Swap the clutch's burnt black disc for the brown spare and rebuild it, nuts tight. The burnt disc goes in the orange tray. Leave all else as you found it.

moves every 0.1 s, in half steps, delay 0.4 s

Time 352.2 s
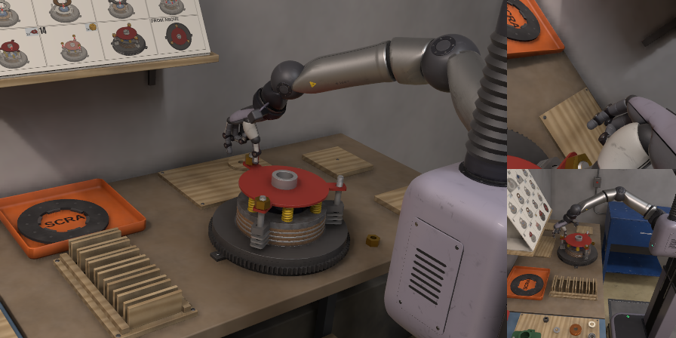C524 R502636566500600499428501569039t511501604i512568605m505536562r492534556e580572516

R545504512t492507500e542470503
R545506495e548458499
R533506479t485498501
R519506471t482491502
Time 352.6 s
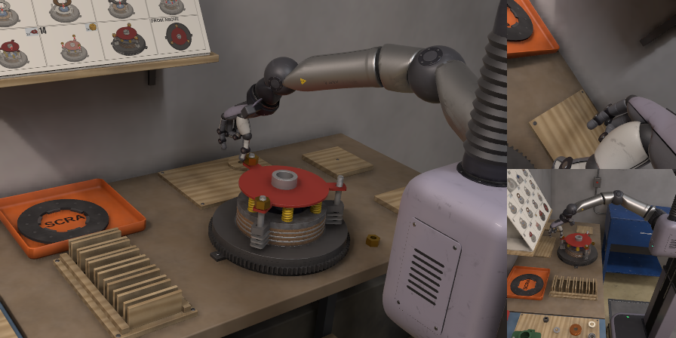C524 R502636571500600499428500569029t526511604i512568605m505536562r492534556e579575517

R496508472t480484502
R480510481t480478502
R470512505t476479500
R468512526t479483498
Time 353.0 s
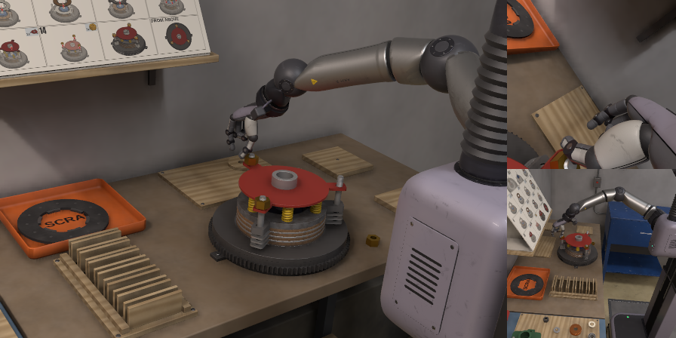C524 R506636568499600500428499570012t526528601i512568605m505536562r492534556e583569516

R483510541t482488497
R503508549t485495497
R527506548t487501498
R543506542t485507498
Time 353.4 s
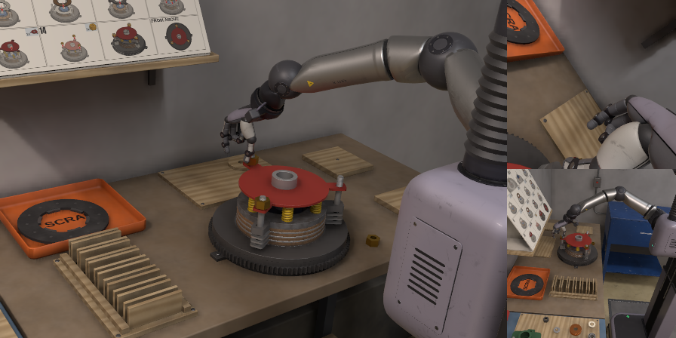C524 R501636566500600499428500570033t511506604i512568605m505536562r492534556e579571515

R551506523t481511498
R552508505t476512498
R541508489t474511498
R530510480t472507498
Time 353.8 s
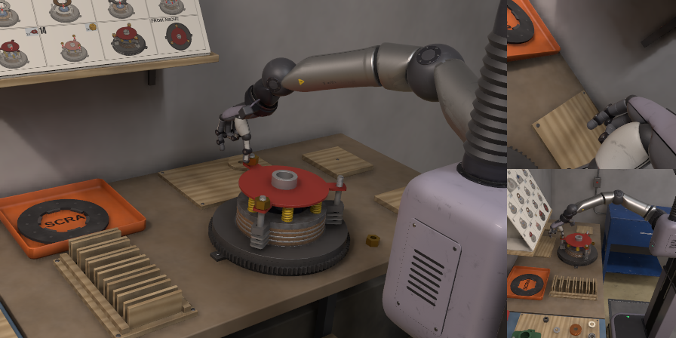C524 R501636570499600499429500570042t521498604i512568605m505536562r492534556e578575516

R528510479t470502497
R526508485t473505496
R512506488t495503499e521472491
Rt513498503
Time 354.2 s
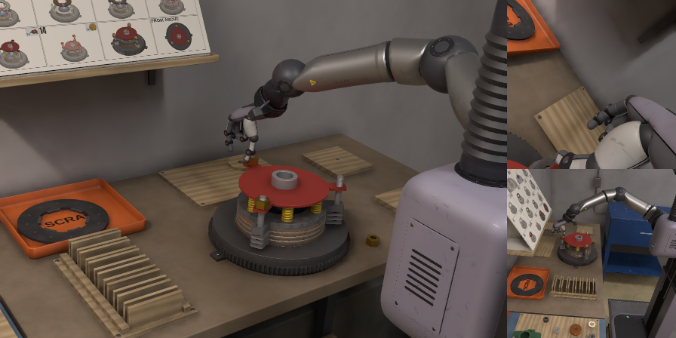C524 R506636566500600499429500570030t518509604i512568605m505536562r492534556e584570516

Rt517497503
Rt513498502
hold
Rt503500500
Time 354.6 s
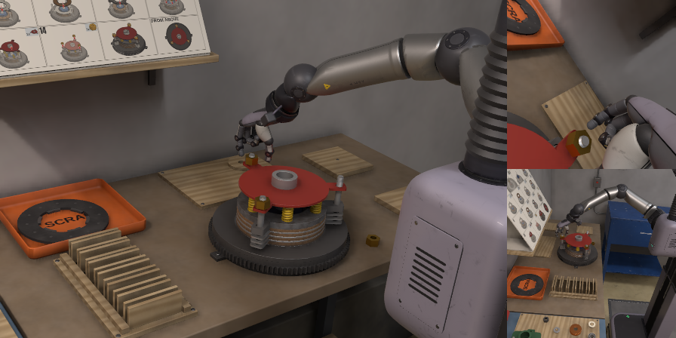C524 R510637564500600500428500570027t499512602i512568605m505536562r492534556e587567515

hold
hold
hold
hold
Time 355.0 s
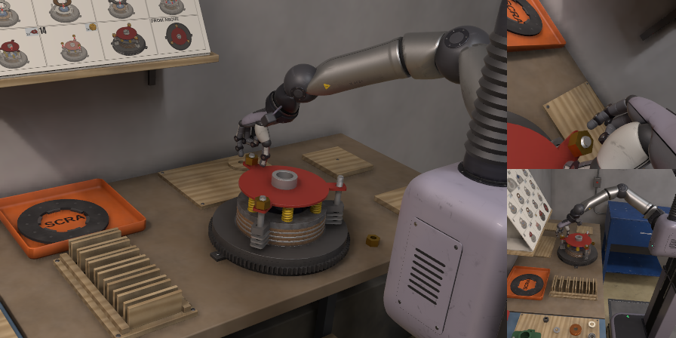C524 R510637564500600500428500569029t512511604i512568605m505536562r492534556e587566515

hold
R497502501500486500500
R497502501500472500500
R497502501500462500500
R497504501500462500500e543552522
R497504501500470500500e546570524
R500504504
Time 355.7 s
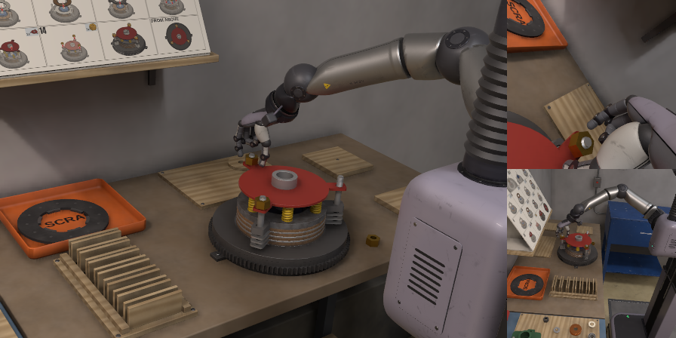C524 R510637564500600499421500562029t512511604i512568605m505536562r492534556e588568516

hold
hold
R497502503
hold
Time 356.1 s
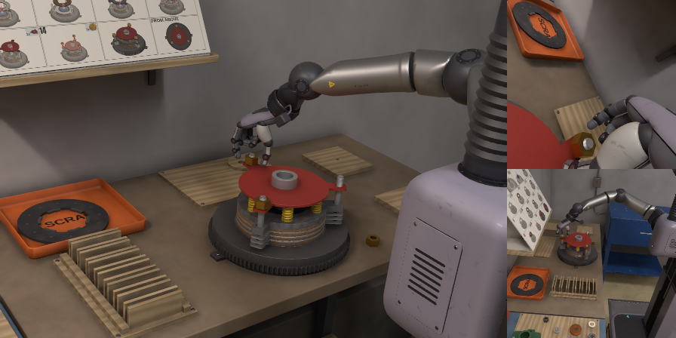C524 R510637564500600500413500549029t512511604i512568605m505536562r492534556e594579520

hold
hold
hold
R496502500502512501500e509490499
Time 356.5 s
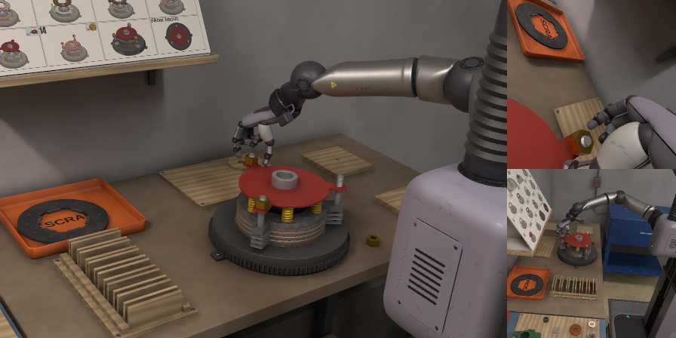C524 R510637564500600500412500548029t512511604i512568605m505536562r492534556e594580520

R496504500502530501500
R494504500500560500500
R494502500500578500500
R495500502502564501500
R497500503502536501500
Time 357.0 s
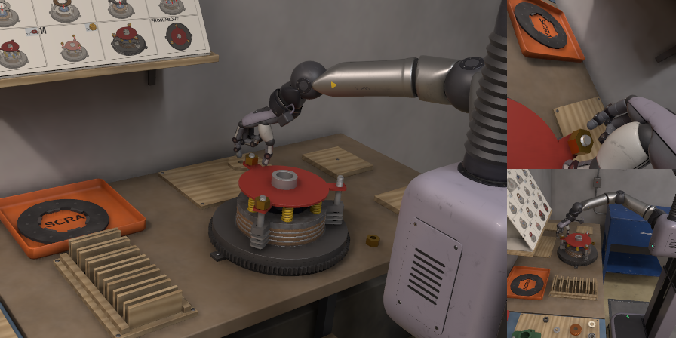C524 R510637564500600500414500552029t512511604i512568605m505536562r492534556e594579520

hold
R498504504t500504500i500496500
Rt500505500i500495500
Rt500505500i500495500
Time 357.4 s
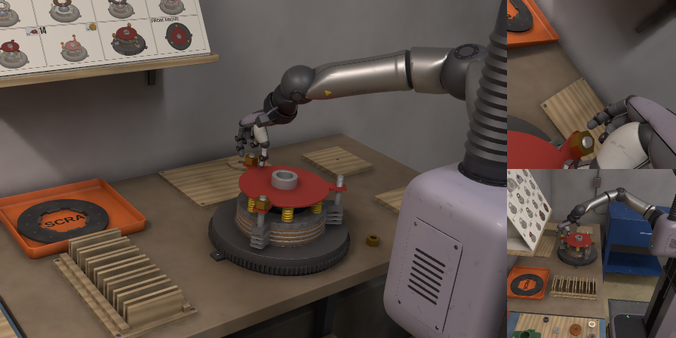C524 R510637564500600501439499580029t512511604i513568605m505536562r492534556e590573518

Rt500504500i500495500
Rt500504500i500495500
Rt500504500i500495500
Rt500504500i500495500
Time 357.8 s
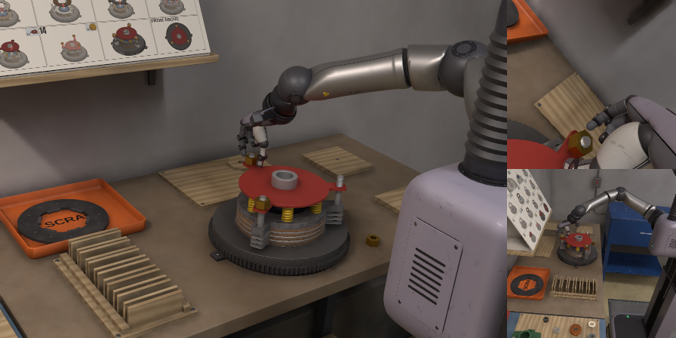C524 R510637564500600501442499581024t513514604i513564605m505536562r492534556e590573518

Rt500504500i500495500
Rt500504500i500495500
Rt500504500i500495500
Rt500501500i500498500
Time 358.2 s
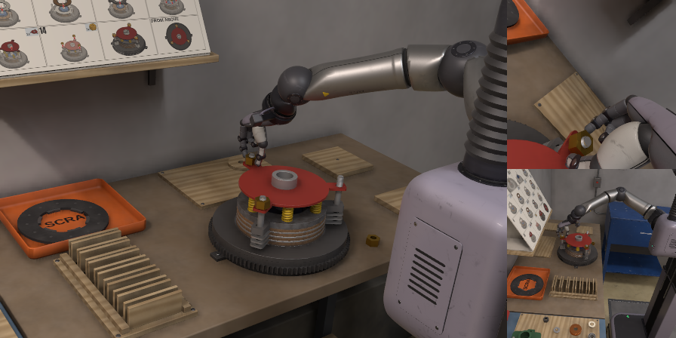C524 R510637564500600501442499581016t513519604i513558605m505536562r492534556e590573518

Rt501515496i502484495m500500499r500500499
Rt503529488i505471486m501500497r500500497
Rt505538480i508463477
Rm500500497r500500498
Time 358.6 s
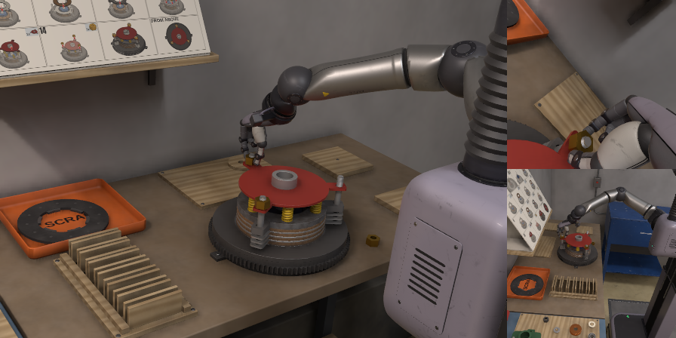C524 R510637564500600501442499581010t513523604i513554606m505536562r492534555e590573518

Rt505538480i508463477m500500497r500500498
Rr500500498
Rm500500497r500500498
hold
Rm500500497r500500498
R497502501500506500500
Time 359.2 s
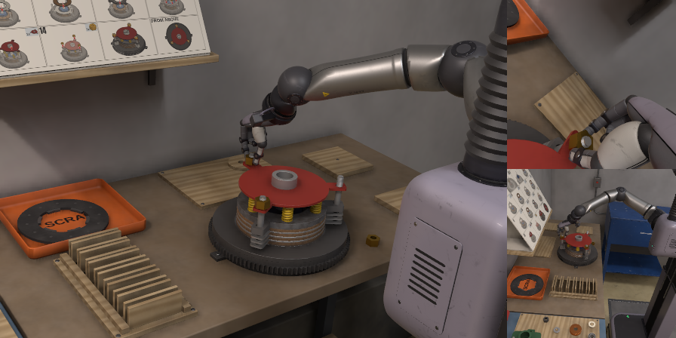C524 R510637564500600501442499581009t513524604i513554605m506536557r492534551e590573518

R496504500500534500500
R496504500498566499500m500501499r500501498
R496504500500588500500
R496502500500598500500
R496502500500600500500
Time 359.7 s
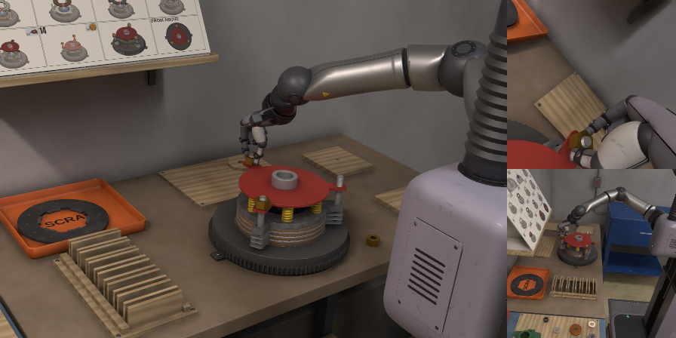C524 R510637564500600500447499585009t513524604i513554605m506536554r492534549e589572518

R496504500500602500500m500501499r500501499
R497504501500602500500
R496504500500596500500
R496504498500568500500
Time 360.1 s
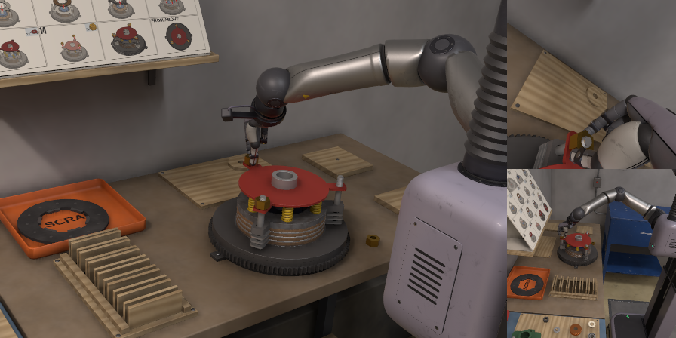C524 R510637564500600500506500600009t512524604i513554605m506537553r492535547e577571514

hold
hold
hold
hold
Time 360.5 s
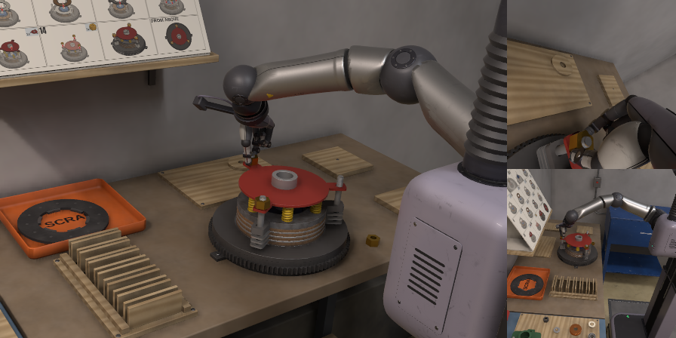C524 R510637564500600500552500586009t512524604i513554605m506538552r492536547e563577510

Rt503521493i504479492
Rt499500500i500499500
Rt500498500i499501500
Rt500497500i496502500
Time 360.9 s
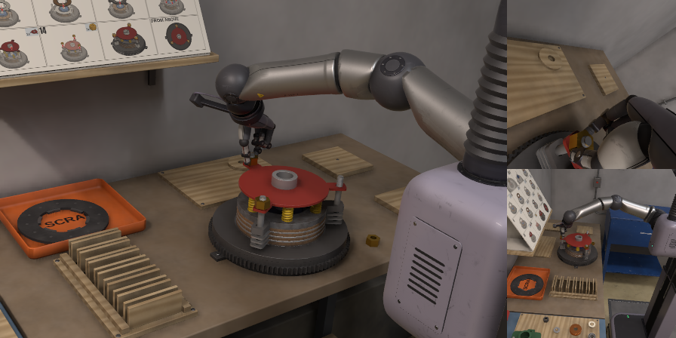C524 R510637564500600501556499583009t512524604i513554605m506538552r492536547e561577509

Rt501497499i499502499
Rt500492500i499506499m500499502r500499502
Rt501490500i500512499m500498506r500499504
Rm500498506r500498505
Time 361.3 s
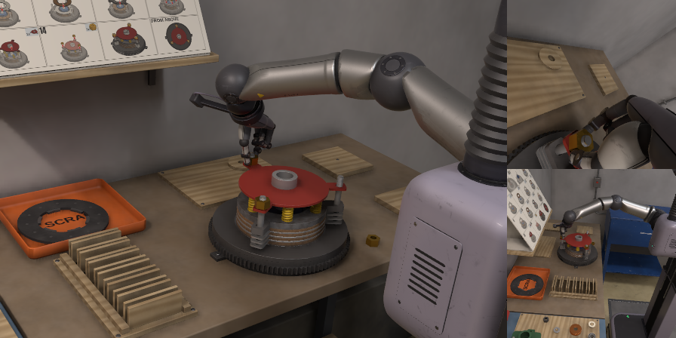C524 R510637564500600501556500583013t512522604i513557606m506538552r492536547e561577509

Rt500496500i500504500m500499506r500499505
Ri500499500m500500504r500500505
Rm500501503
Rr500500502
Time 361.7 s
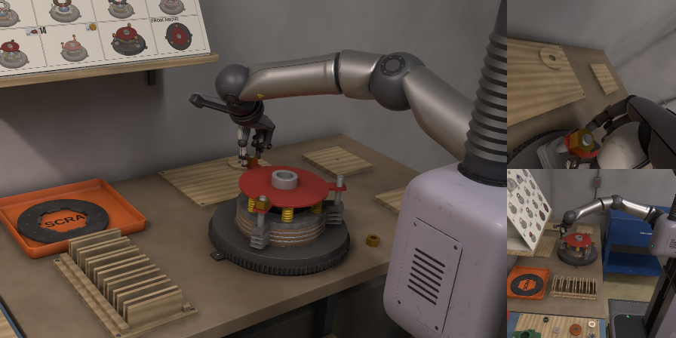C524 R510637564500600501556500583027t513513604i513568605m506536557r492534550e561577509

hold
Rt500501500
hold
hold
hold
